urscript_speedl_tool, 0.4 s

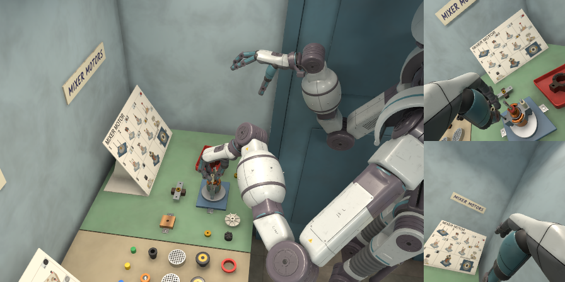R 150 733 1277, -57 81 11, -74 -57 36, 119, tips 21 -14 152, 30 130 154, 6 130 154. L 18 1005 1024, -6 100 -2, 99 5 -15, 3, tips 22 -46 153, 34 -69 154, 9 -70 154. Base. Camera 1156, 1 63 77, 100 -1 0

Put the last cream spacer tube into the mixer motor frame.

speedl(in_tool([0.000, 0.000, 0.000, 0.00, 0.00, 0.00]), a=5) # right
rq_move(0) # right
set_thumb([0.000, 0.000, 0.000]) # right
set_index([0.000, 0.000, 0.000]) # right
set_middle([0.000, 0.000, 0.000]) # right
speedl(in_tool([0.000, 0.000, 0.005, 0.00, 0.00, 0.00]), a=5) # left
rq_move(255) # left
set_thumb([0.000, 0.000, 0.000]) # left
set_index([0.000, 0.000, 0.000]) # left
set_middle([0.000, 0.000, 0.000]) # left
set_base([0.000, 0.000, 0.000])
